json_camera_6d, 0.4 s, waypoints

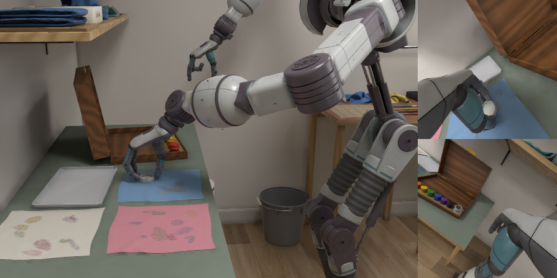R -34 -286 2146, 1 96 29, -98 6 -18, 62, tips 21 2 153, 21 114 155, 8 55 93. L -199 108 1477, -3 96 28, 100 2 3, 40, tips 22 -24 154, 30 -84 154, 5 -84 155. Base. Camera 553, 0 -96 -29
{"right": {"position": [-0.034, -0.286, 2.146], "rotation": [0.193, 0.280, -0.940, -0.981, 0.062, -0.183], "gripper": 0.062, "thumb": [0.021, 0.002, 0.153], "index": [0.021, 0.114, 0.155], "middle": [0.008, 0.055, 0.093]}, "left": {"position": [-0.199, 0.108, 1.477], "rotation": [-0.024, -0.285, 0.958, 0.999, 0.022, 0.031], "gripper": 0.040, "thumb": [0.022, -0.024, 0.154], "index": [0.030, -0.084, 0.154], "middle": [0.005, -0.084, 0.155]}, "base": [0.000, 0.000, 0.000]}

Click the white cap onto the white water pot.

{"right": {"position": [-0.033, -0.286, 2.146], "rotation": [0.193, 0.280, -0.940, -0.981, 0.062, -0.182], "gripper": 0.062, "thumb": [0.021, 0.001, 0.153], "index": [0.021, 0.114, 0.155], "middle": [0.008, 0.055, 0.093]}, "left": {"position": [-0.199, 0.103, 1.475], "rotation": [-0.024, -0.285, 0.958, 0.999, 0.022, 0.031], "gripper": 0.025, "thumb": [0.022, -0.032, 0.152], "index": [0.030, -0.082, 0.154], "middle": [0.006, -0.082, 0.154]}, "base": [0.000, 0.000, 0.000]}
